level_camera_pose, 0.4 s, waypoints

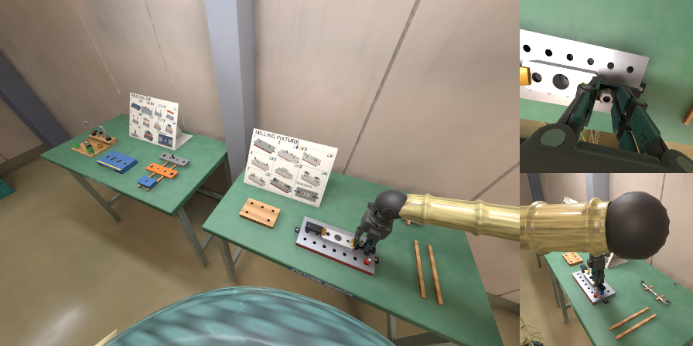R 389 694 340, 0 100 0, 87 0 -49, 28. Base. Camera 1643, 0 70 71, 100 0 0
R597673335500600500587500451028 B500500500

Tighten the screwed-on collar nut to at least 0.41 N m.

R597673335499600500566500425008
